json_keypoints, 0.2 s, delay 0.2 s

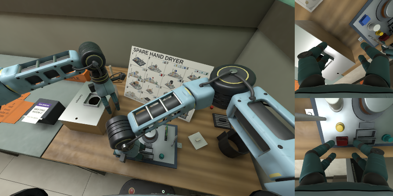R 258 70 879, 2 -2 -100, -18 -98 1, 41, tips 19 -29 131, 19 29 131, -19 29 131, -19 -29 131. L 443 170 981, -1 0 -100, -86 -50 1, 78, tips 19 48 131, 19 -47 131, -19 -48 131, -19 48 131. Base. Camera 130 3 1393, 63 0 -78, 1 -100 0
{"right": {"points": [256.1, 72.1, 998.5, 264.0, 100.0, 878.1, 252.9, 39.9, 879.0], "thumb": [18.6, -28.7, 131.1], "index": [18.6, 28.6, 130.8], "middle": [-18.6, 28.9, 130.7], "ring": [-18.6, -29.0, 131.0]}, "left": {"points": [443.6, 169.7, 1101.3, 400.3, 145.1, 981.6, 485.2, 194.8, 981.1], "thumb": [18.6, 47.6, 131.3], "index": [18.6, -47.1, 131.2], "middle": [-18.6, -47.6, 131.1], "ring": [-18.6, 47.6, 131.4]}, "base": [0.0, 0.0, 0.000]}

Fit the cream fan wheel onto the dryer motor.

{"right": {"points": [304.2, -6.1, 1057.7, 310.8, 23.4, 937.6, 300.2, -36.9, 937.8], "index": [18.6, 29.1, 130.9], "middle": [-18.6, 28.1, 130.7], "ring": [-18.6, -28.2, 130.9]}, "left": {"points": [443.8, 169.0, 1101.4, 400.1, 144.5, 981.6, 485.6, 194.5, 981.2], "thumb": [18.6, 48.0, 131.1], "index": [18.6, -47.4, 131.2], "middle": [-18.6, -47.9, 131.1], "ring": [-18.6, 48.0, 131.4]}, "base": [0.0, 0.2, 0.000]}
